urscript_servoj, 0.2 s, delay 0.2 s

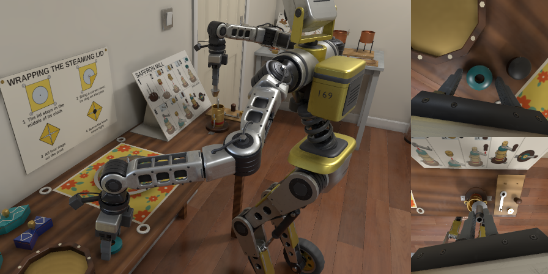R joints 92 12 -79 91 92 -101 51, 418 11 205, 1 0 -100, 47 -88 0, 18. L joints 128 118 -124 67 -104 74 -9, 175 731 19, 14 10 -98, 60 -80 0, 72. Torso joints 372. Base. Camera -379 1035 645, 56 -68 -48, -77 -64 1
servoj([1.6020, 0.2068, -1.3859, 1.5879, 1.5972, -1.7588, 0.8923]) # right
rq_move(213) # right
servoj([2.2270, 2.0559, -2.1633, 1.1638, -1.8112, 1.2894, -0.1545]) # left
rq_move(89) # left
set_torso([0.372])
set_base([0.000, 0.000, 0.0000])

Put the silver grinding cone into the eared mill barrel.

servoj([1.6301, 0.1578, -1.3814, 1.5887, 1.6289, -1.7630, 0.9482]) # right
rq_move(255) # right
servoj([2.2255, 2.0564, -2.1598, 1.1640, -1.8107, 1.2917, -0.1552]) # left
set_torso([0.371])
set_base([0.000, 0.000, -0.0001])
